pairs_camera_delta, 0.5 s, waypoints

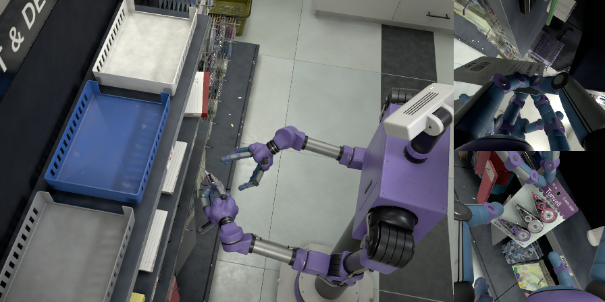R 34 97 1981, -80 57 16, -42 -73 54, 117, tips 0 -69 179, 146 0 157, 0 68 179, -145 0 159. L -57 152 1902, -29 -62 72, -93 1 -37, 1, tips 0 11 177, 10 1 178, 0 -10 178, -10 0 178. Camera 1797, 3 -54 -84

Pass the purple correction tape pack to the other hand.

R: position x=-3 y=+1 z=-1 rotation rx=+0.1 ry=+0.1 rz=+0.0 grip=+1 thumb thumb_x=+0 thumb_y=+0 thumb_z=+0 index index_x=+0 index_y=+0 index_z=+0 middle middle_x=+0 middle_y=+0 middle_z=+0 ring ring_x=-1 ring_y=+0 ring_z=-1 | L: position x=-1 y=+1 z=+0 rotation rx=-0.2 ry=+0.3 rz=-0.8 grip=-1 thumb thumb_x=+0 thumb_y=-19 thumb_z=-12 index index_x=-33 index_y=+1 index_z=-26 middle middle_x=+0 middle_y=+30 middle_z=-22 ring ring_x=+28 ring_y=-1 ring_z=-19
